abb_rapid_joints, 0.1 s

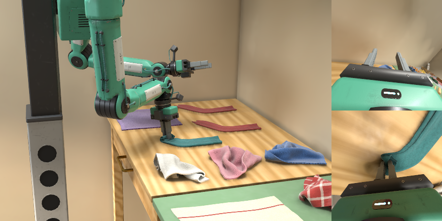R joints 2 -4 -50 85 -11 -93 15, 355 42 159, 9 -16 -98, 57 -80 18, 10. L joints -4 29 -29 104 -150 -15 -167, 554 140 424, 85 -50 18, -53 -78 33, 56. Torso joints 886. Base. Camera -136 -1748 846, 25 92 -30, 97 -26 0
T_ROB_R: MoveAbsJ [2.0,-3.7,-49.8,85.2,-10.7,-92.8,14.5], vmax, fine, tool0;
T_ROB_R: g_MoveTo 9.8;
T_ROB_L: MoveAbsJ [-4.0,28.9,-29.4,104.5,-150.3,-14.6,-167.2], vmax, fine, tool0;
T_ROB_L: g_MoveTo 56.5;
Set_torso [885.6];
Set_base [0.0,0.0,0.0];

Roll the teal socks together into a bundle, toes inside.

T_ROB_R: MoveAbsJ [2.0,-3.6,-49.4,84.9,-10.1,-92.6,14.2], vmax, fine, tool0;
T_ROB_R: g_MoveTo 6.8;
T_ROB_L: MoveAbsJ [-4.0,28.9,-29.4,104.5,-150.3,-14.5,-167.2], vmax, fine, tool0;
Set_base [0.1,0.0,0.0];
